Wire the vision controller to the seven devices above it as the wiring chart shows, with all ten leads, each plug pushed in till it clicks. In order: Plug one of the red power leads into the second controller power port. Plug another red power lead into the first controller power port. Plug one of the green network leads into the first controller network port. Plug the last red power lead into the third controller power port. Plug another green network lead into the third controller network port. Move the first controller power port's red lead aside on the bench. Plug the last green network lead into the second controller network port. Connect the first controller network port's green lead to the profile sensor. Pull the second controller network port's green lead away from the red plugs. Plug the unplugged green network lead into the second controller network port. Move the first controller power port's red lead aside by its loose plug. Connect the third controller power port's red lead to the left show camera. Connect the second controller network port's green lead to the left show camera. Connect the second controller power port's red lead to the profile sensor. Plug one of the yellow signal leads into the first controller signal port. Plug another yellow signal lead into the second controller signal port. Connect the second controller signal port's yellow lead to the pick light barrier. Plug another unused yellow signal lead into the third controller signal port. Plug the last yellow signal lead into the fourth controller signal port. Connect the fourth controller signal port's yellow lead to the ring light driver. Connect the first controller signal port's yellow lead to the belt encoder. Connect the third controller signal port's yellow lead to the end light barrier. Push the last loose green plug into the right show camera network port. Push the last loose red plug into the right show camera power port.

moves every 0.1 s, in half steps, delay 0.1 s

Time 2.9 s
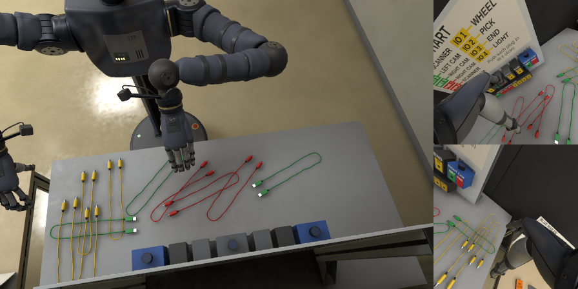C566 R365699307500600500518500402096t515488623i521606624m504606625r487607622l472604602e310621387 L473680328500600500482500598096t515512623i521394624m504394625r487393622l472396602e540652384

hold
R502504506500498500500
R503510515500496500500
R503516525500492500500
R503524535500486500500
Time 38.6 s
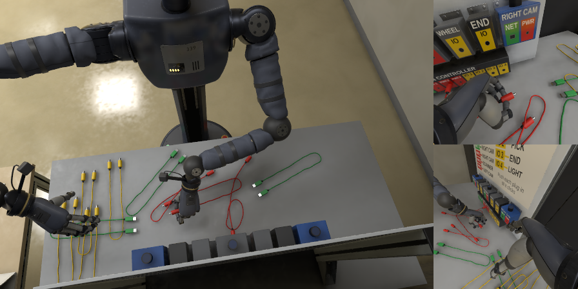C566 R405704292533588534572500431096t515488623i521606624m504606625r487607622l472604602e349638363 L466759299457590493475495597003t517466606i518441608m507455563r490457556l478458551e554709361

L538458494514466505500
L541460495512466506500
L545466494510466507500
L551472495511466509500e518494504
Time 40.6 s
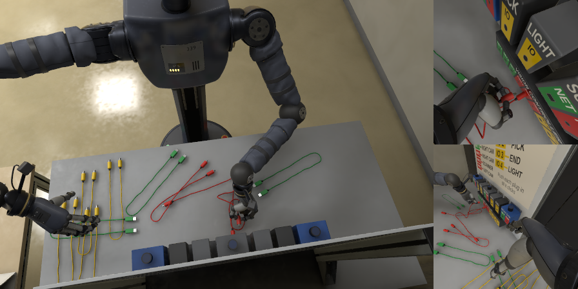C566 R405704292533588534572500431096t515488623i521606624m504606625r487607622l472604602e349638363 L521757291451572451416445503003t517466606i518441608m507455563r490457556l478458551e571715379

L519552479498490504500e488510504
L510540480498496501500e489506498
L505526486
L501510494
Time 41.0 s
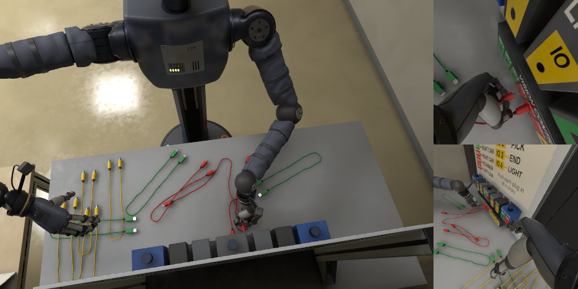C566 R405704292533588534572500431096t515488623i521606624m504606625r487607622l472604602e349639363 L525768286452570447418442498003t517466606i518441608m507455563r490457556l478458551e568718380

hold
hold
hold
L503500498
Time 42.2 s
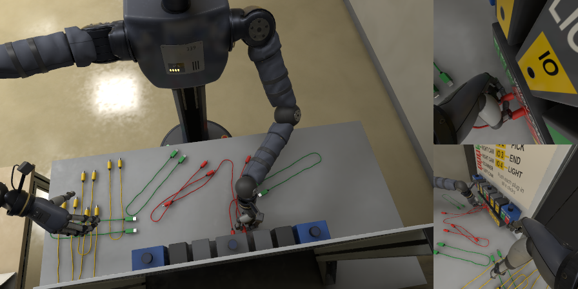C566 R405704292533588534572500431096t515488623i521606624m504606625r487607622l472604602e349638363 L526768283453571447418443497003t517466606i518441608m507455563r490457556l478458551e567717377

L501498494t504490496
hold
hold
hold
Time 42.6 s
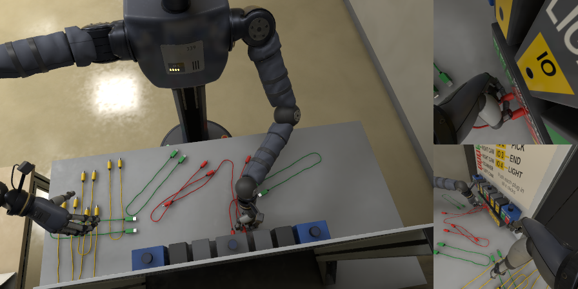C566 R405704292533588534572500431096t515488623i521606624m504606625r487607622l472604602e349638363 L526768283453571447418443497003t517466606i518441608m507455563r490457556l478458551e566717377

L502498489497500500500t503487494i503515491l500501501
L501496484496498501500t504479488i505521485r500500501
L501494482493496500500t505476486i506524482
L502492479493496500500t505476485i506525481l501500500
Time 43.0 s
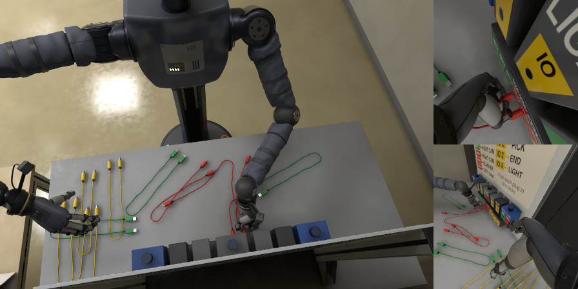C566 R405704293533588534572500431096t515488623i521606624m504606625r487607622l472604602e349639363 L526768282454569445418443497002t517465605i518441608m507455563r490457556l478459551e566718377

L501492474493496500500t505476486r500500499
L502490472492496499500
L500490470492496499500t505477485
L500490470493498500500
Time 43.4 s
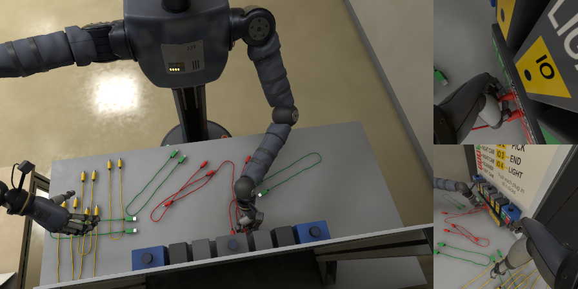C566 R405703293533588533572500431096t515488623i521606624m504606625r487607622l472604602e349639363 L526768280456568441418443496002t516464604i518441608m507455563r490457556l478459551e565718377

R499502496 L500488470
L500488473494500499500
L500492483
L501496494
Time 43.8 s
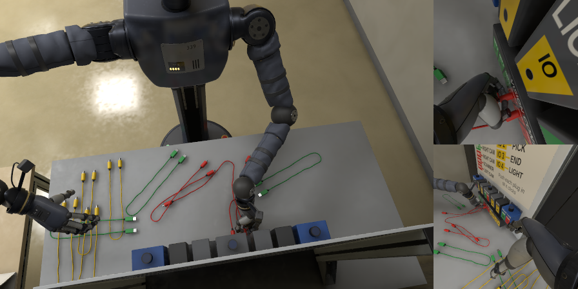C566 R405703293533588533572500431096t515488623i521606624m504606625r487607622l472604602e349639363 L526767280457567439418443496001t515464604i518440608m507455563r490457556l478459551e564718377

L502496496
L504496495
R502500499
L502496493
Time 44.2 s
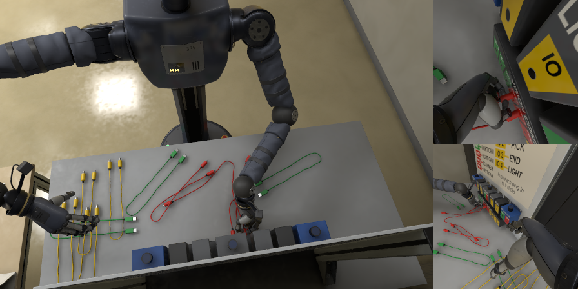C566 R405704292533588534572500431096t515488623i521606624m504606625r487607622l472604602e349638363 L526768280457566439418443497001t517464605i518441608m507455563r490457556l478459551e565719378

Lt504477485i506526481
Lt503484492i504519487m500501502r500501502l500500501
Lt502497500i501504496m500501506r500501503l500501503
Lt501508502i499492499m500501510r500502508l500501505
Lt501510502i499491499m500500509r500501505l500501504
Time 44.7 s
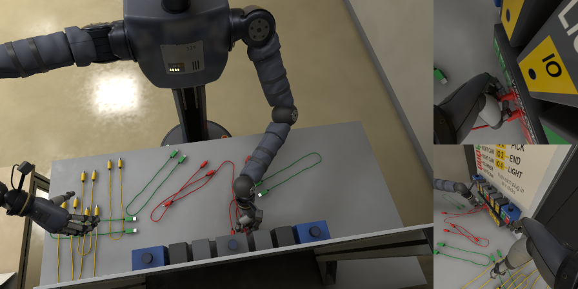C566 R405704292533588534572500431096t515488623i521606624m504606625r487607622l472604602e349638363 L526767280456566439418443497004t517466606i518438607m507457569r490459560l478460554e565719378

Lt501511502i499491500
Lt500505500i500496500r500500503l500500502
Li500500501r500500502
Lt500499499m499500502r500500502
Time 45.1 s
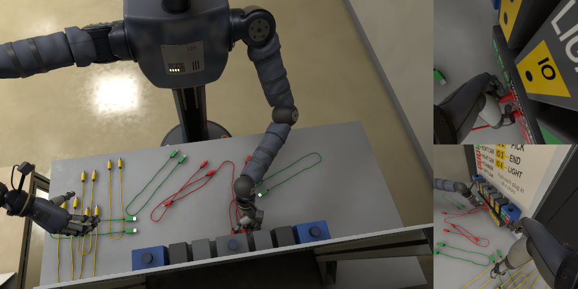C566 R405704292533588534572500431096t515488623i521606624m504606625r487607622l472604602e349638363 L526767280456566439418443497017t517476607i517431608m507456574r490459564l478460557e565719378

Li500501500r500500502l501500501
Lr500501502
L502502499m500500502
Ll500501501e505494496
hold
L502500499r499500501
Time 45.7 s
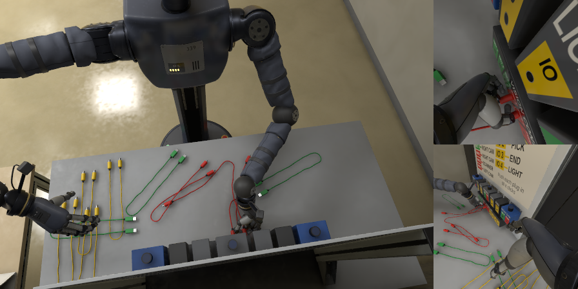C566 R405704292533588534572500431096t515488623i521606624m504606625r487607622l472604602e349638363 L527767280457566439418443497016t518475606i517432608m506457575r490460566l479460559e566718378

L510492503
L519478509
L526458516500504500500m500500499
L528444524500508500500r501500499
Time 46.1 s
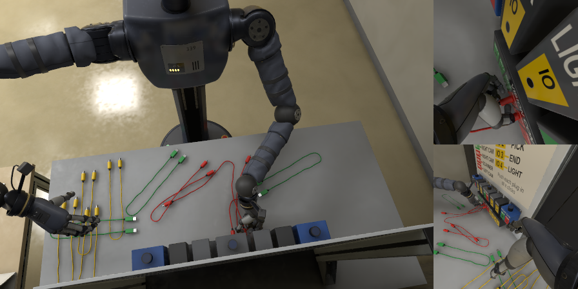C566 R405704292533588534572500431096t515488623i521606624m504606625r487607622l472604602e349638363 L529765281456566439418443497016t518475606i517431608m506457575r489460567l478461559e568717379

L514438537500516500500
L497448544500520500500e547480523
L491488541501518502500
L489528533501514502500
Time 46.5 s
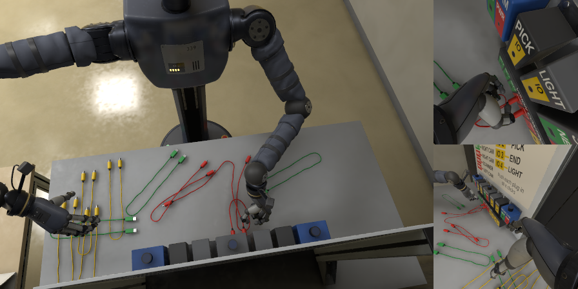C566 R405704292533588534572500431096t515488623i521606624m504606625r487607622l472604602e349638363 L532752288451566443418443506016t518475606i517431608m506457574r490460566l478461559e578714384

L494530519500508500500
L499510506
hold
hold
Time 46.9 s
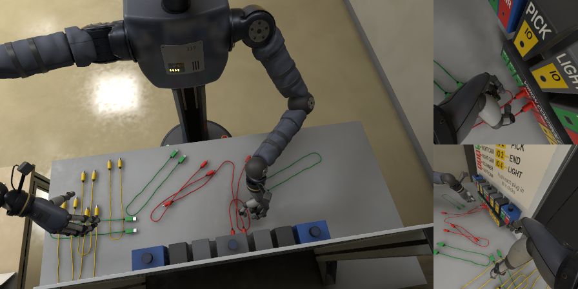C566 R405704292533588534572500431096t515488623i521606624m504606625r487607622l472604602e349638363 L530757293447566447419443511016t518475606i517431608m506457574r490460566l478461559e580714388

Lt499501501i499499502
Lt500506509i498492511
Lt501519517i497478517
Lt499530515i499471513
Lt500528507i501477504
Lt498518500i501486499
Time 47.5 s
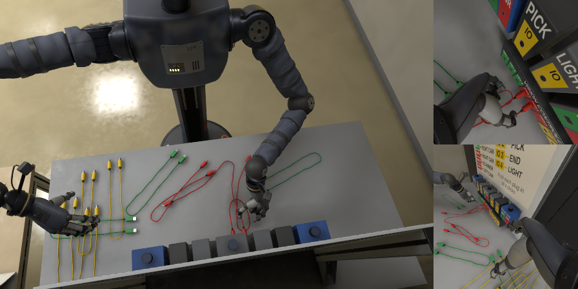C566 R405704292533588534572500431096t515488623i521606624m504606625r487607622l472604602e349638363 L530757293447566447419443511054t517499624i514404625m506457574r490460566l478461559e580714388

Lt498508499
hold
hold
L498492514t500494501i500502501
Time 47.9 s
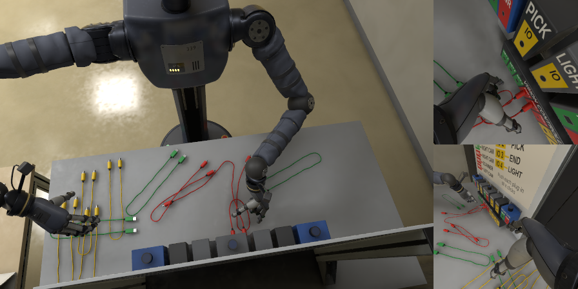C566 R405704292533588534572500431096t515488623i521606624m504606625r487607622l472604602e349638363 L530757293447566447419443511071t515512623i515394624m506457574r490460566l478461559e580714388

L496484532500502500500t500485501i500510501
L503480548499508496500t500485501i500511502
L510478557496514491500t500488500i500513500
L521482552492520486500t500488500i500512500
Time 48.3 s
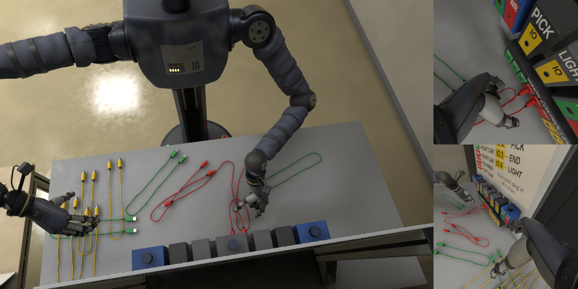C566 R405704292533588534572500431096t515488623i521606624m504606625r487607622l472604602e349638363 L530753301446567449418445515051t515497625i515405625m506457574r490460566l478461559e585713394

L531490542491526484500t500486500i500511500e552464541
L539496536490528483500t500487500i500513500e553456543
L540498535488528484500t500490500i500512500
L539498536487530485500t500492500i500512500
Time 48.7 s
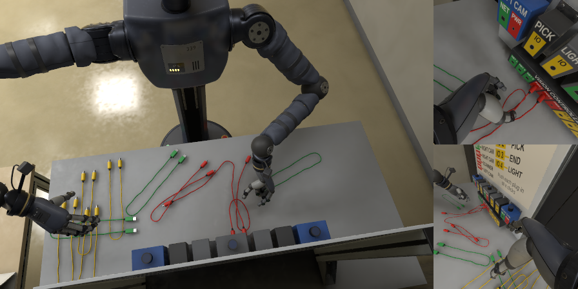C566 R405704292533588534572500431096t515488623i521606624m504606625r487607622l472604602e349638363 L537751310445570454416457534028t515482625i515421625m506457574r490460566l478461559e596704404

L539500536487530485500t500499500i500504500
L540500535485528486500t501483495i502519495m500500498r500499498l501500499
L540500535483528487500t500497500i500505500m500499500r500499500l501500501
L539502533483528487500t500494499i500506499l501500500
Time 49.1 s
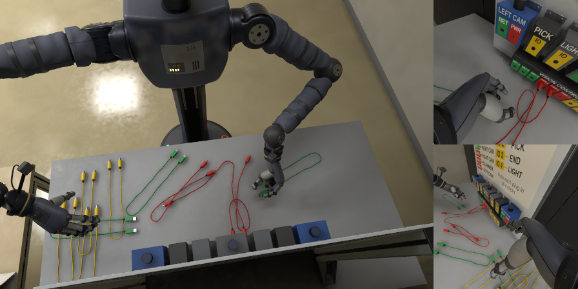C566 R405704292533588534572500431096t515488623i521606624m504606625r487607622l472604602e349638363 L545751317444571458421470554015t515475624i516432625m506457574r490460566l479461559e603696412

L539506533482528489500t502481494i503518494m500500498r500500498l500500498
L539512533481528491500t500496499i500504499m501500500r499500500l499500500
L538516534481528491500t499508502i498491502m500500501l500500501
L537522530480528493500i497486504r500500502
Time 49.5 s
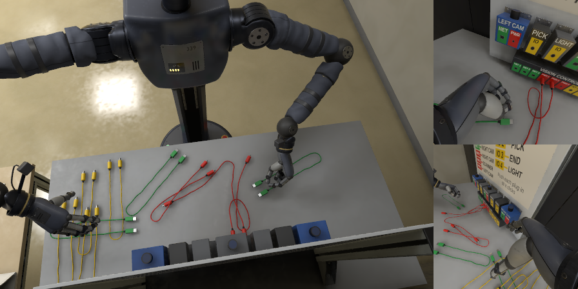C566 R405704292533588534572500431096t515488623i521606624m504606625r487607622l472604602e349638363 L553753325441571461433485573000t516460620i518447621m506456572r490460564l479461558e608684422

L531532525481528494500
L517544513486520495500e485532523
L500550497492512499500
L492540486
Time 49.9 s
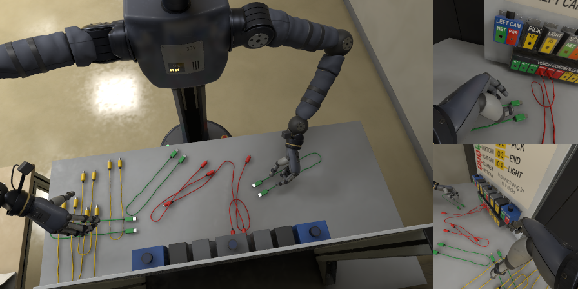C566 R405704292533588534572500431096t515488623i521606624m504606625r487607622l472604602e349638363 L560759330437569464448498586013t515473624i515434625m506456574r490460566l479461560e608684429

L491526484499502498500
L493512490
hold
hold
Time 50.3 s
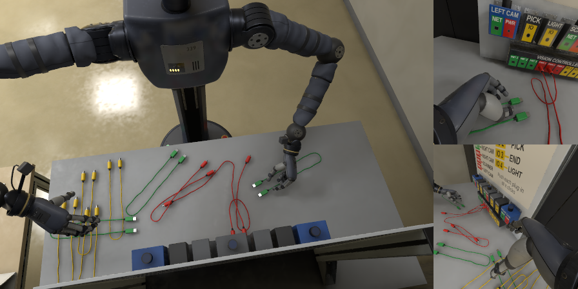C566 R405704292533588534572500431096t515488623i521606624m504606625r487607622l472604602e349638363 L558766327436569464451500587014t515473624i515434625m506456574r490460566l479461560e604692428

hold
L487508485
L476520471
L479530471
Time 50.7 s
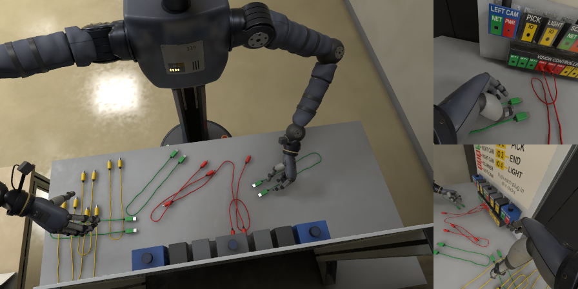C566 R405704292533588534572500431096t515488623i521606624m504606625r487607622l472604602e349638363 L556767325436568464451500587014t515473624i515434625m506456574r490460566l479461560e603695425

L486534481
L494530492498500501500
L500522500
L501512502
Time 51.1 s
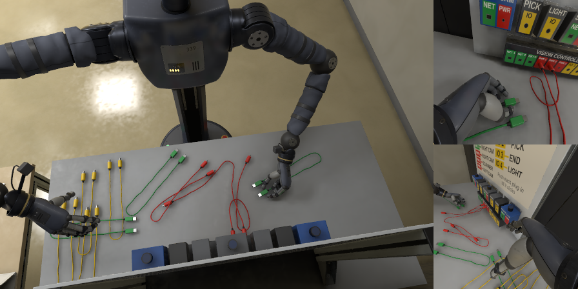C566 R405704292533588534572500431096t515488623i521606624m504606625r487607622l472604602e349638363 L553774322436568464451500587014t515473624i515434625m506456574r490460566l479461560e599701423

hold
hold
Lt499496500i500503500
Li500504500
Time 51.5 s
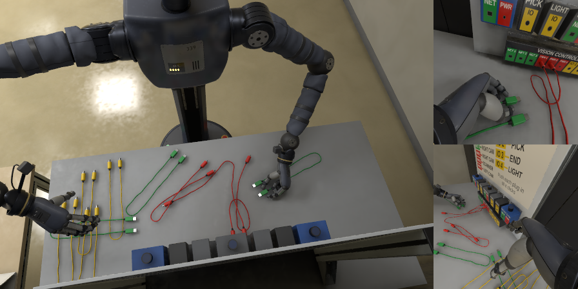C566 R405704292533588534572500431096t515488623i521606624m504606625r487607622l472604602e349638363 L553775322436568464451500587013t516473624i515434625m506456574r490460566l479461560e599702423

Lt499495500i500504500
Lt499496500i500505500
Lt499496500i500505500
Lt499496500i500505500
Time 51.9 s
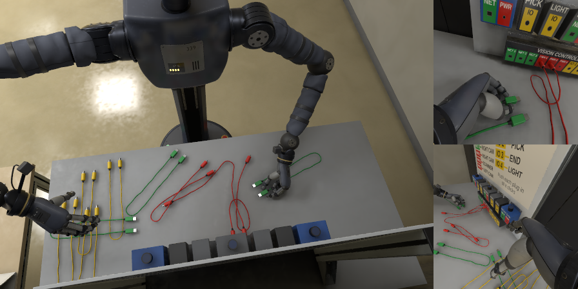C566 R405704292533588534572500431096t515488623i521606624m504606625r487607622l472604602e349638363 L553775322436568464451500587006t516469624i516439626m506456574r490460566l479461560e599702423

Lt499499500i500502500
Lt499493497i501507497m500500499r500500499l500500499
Lt500486495i502513495m500500497r500500497l500500497
Lt501483494i503516494
Lm500500497r500500497l501500497
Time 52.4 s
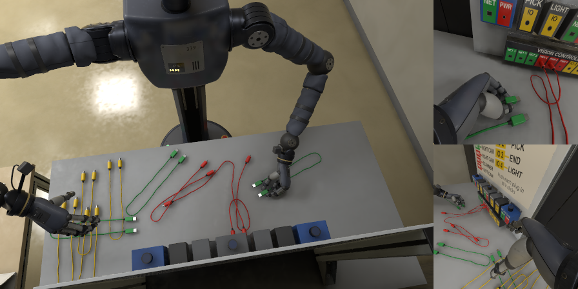C566 R405704292533588534572500431096t515488623i521606624m504606625r487607622l472604602e349638363 L553775322436568464451500587004t516467624i516441625m506456572r490460564l479461557e599702423

L500494500t500486496i502513496m500500497r500500497l501499498
L500484500t499492498i500508498m500500497l501499498
L500472500t499494499i500507498m500500497r500500497l500500498
L500464500t500494498m500500497l500500498
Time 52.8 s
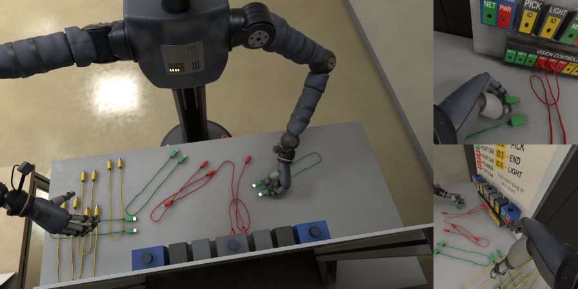C566 R405704292533588534572500431096t515488623i521606624m504606625r487607622l472604602e349638363 L553773322436568464451500587004t516467624i516441626m506456569r490460561l479460555e600701423

L499456498t501493498m500500497r500500497l500500498
L500454500m500500497l500499498
L500468500
Lm500500498r499499499l500499499
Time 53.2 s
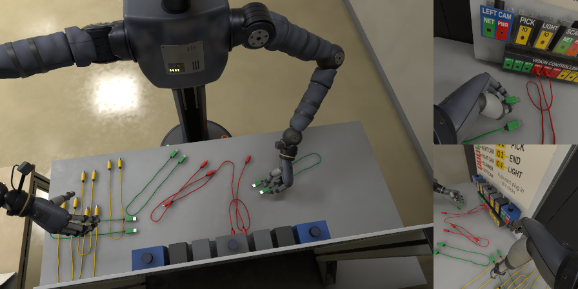C566 R405704292533588534572500431096t515488623i521606624m504606625r487607622l472604602e349638363 L553763322436568464451500587004t516467624i516441626m506456565r491460558l479459552e604693422

hold
hold
L500484497500492500500r500498499e507486492
L501468492500484500500e510480490
L502462489500474500500
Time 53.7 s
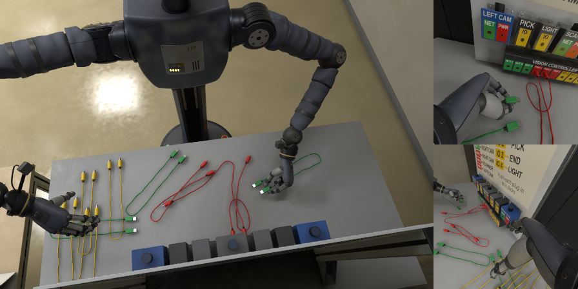C566 R405704292533588534572500431096t515488623i521606624m504606625r487607622l472604602e349638363 L553760321438568461447500585004t516467624i516441626m506456564r490458557l478459552e606690421

L499462488501468502500
L497462490501464502500t501492498
L499462488500464500500t501493498
L499466486500464500500t501492498
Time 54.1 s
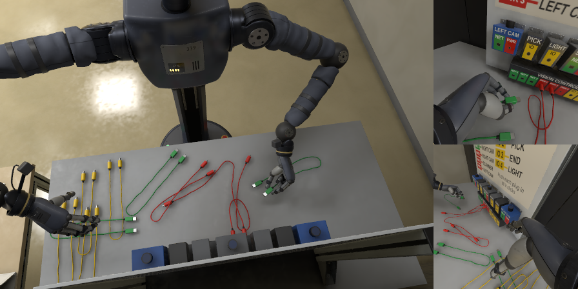C566 R405704292533588534572500431096t515488623i521606624m504606625r487607622l472604602e349638363 L554752318449568447428499570004t516467624i516441626m506456564r490457557l478459552e605692420

L500468480498464501500t501490497i501509497
L502474472498464501500t502488497i502511496m500499499
L502482469500464500500t501490497i501509497l500499499
L504492465500464500500t502489496i502511496e460554460
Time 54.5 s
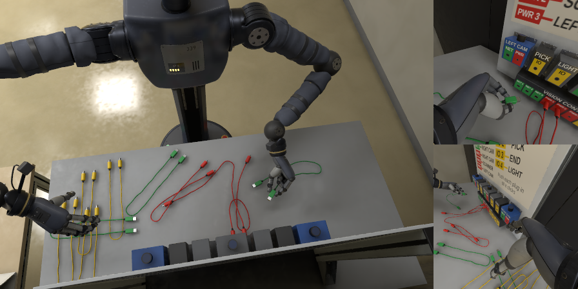C566 R405704292532588534572500431096t515488623i521606624m504606625r487607622l472604602e349638363 L555746313464567435412499547004t516467624i516441625m506455563r490457557l478459551e599702416

L503502463500464500500t501491497i501509497r500499499e454556454
L503512463500464500500t501493498i501507497e445558456
L502520466500464500500e439554458
L500526473500464500500i501507498e438550459
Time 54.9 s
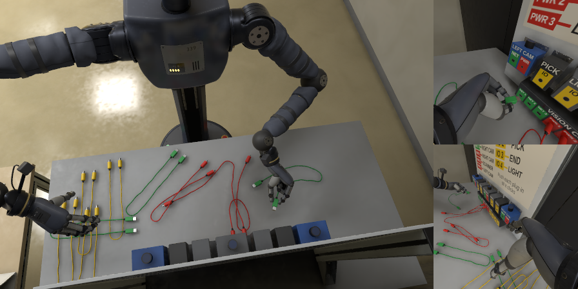C566 R405704292532588534572500431096t515488623i521606624m504606625r487607622l472604602e349639363 L556746306481567429403499525005t516467624i516441625m506455563r490457556l478458551e591711408

L498530477500464500500t500491498i501508498e436544460
L499534478498464501500t501493498i501507498r500501500e436540460
L500536480499464498500i501508497l500501501e437532462
L501540477499472498500i501507498
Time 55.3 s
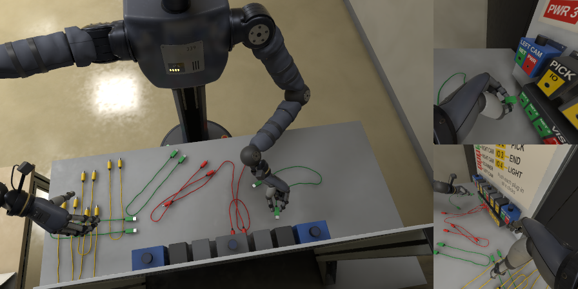C566 R405704292533588534572500431096t515488623i521606624m504606625r487607622l472604602e349638363 L557754299503567426400498494005t516467624i516440625m506455563r490457556l478458551e574722397

L501544474500482500500i501508498
L502540479i501507498
L503528483500498500500t500492498i501509497
L502514493t500494499i501507498
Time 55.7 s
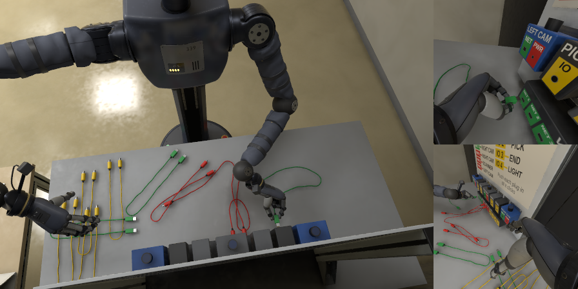C566 R405704292533588534572500431096t515488623i521606624m504606625r487607622l472604602e349638363 L558763294512567427402499483005t516467624i516440625m506455563r490457556l478459551e567725393

L500504500
Lt501493498
hold
L502500499
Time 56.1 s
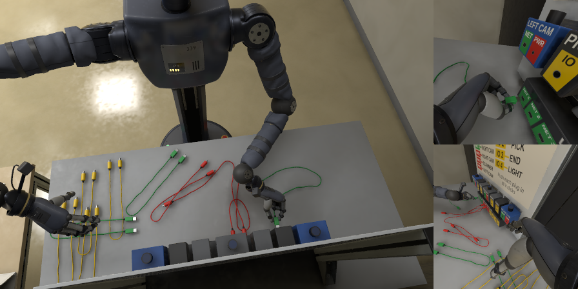C566 R405704292533588534572500431096t515488623i521606624m504606625r487607622l472604602e349638363 L558764294512567426402499483005t516467624i516440625m506455563r490457556l478459551e567725393

L503500498503502500500
L504498495
L502498493
L500500490
